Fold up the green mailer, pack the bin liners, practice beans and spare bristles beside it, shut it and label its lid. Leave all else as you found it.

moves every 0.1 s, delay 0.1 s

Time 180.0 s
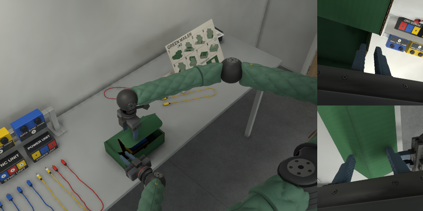C545 R467781486499600501567501426064e585728536 L458797468435517574426509434006e496727314

L492498489492509484500
L492498490493509485500
L493498491494507487500
L496498493495506489500
L497498493495505490500
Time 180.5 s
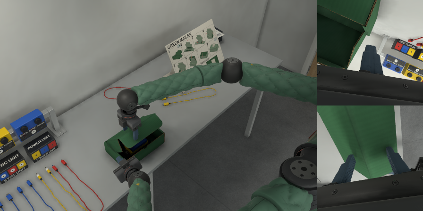C545 R467781486499600501567501426065e585728536 L453797463455542579421522443000e501722306

L497497494495505491500
L497497494496504492500
L497497495497503493500
L498498495497503494500
L498499495496504494500
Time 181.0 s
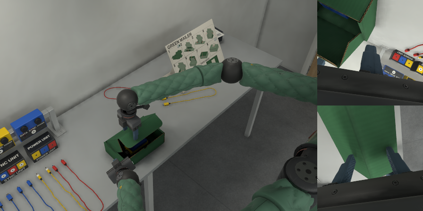C545 R467781486499600501567501426065e585728536 L451796459468553578421530447000e502719304

L498499497496504493500
L499499499496504492500
L500499499496504492500
L500499500496504492500
L500500505495504489500
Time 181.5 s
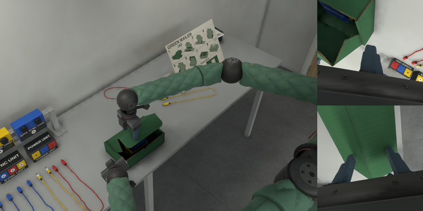C545 R467781486499600501567501426065e585728536 L449797458482562576422538451000e501717305

L502501512493506486500
L502502517492507484500
L502502518492507483500
L502502517492507483500
L502501517492507483500
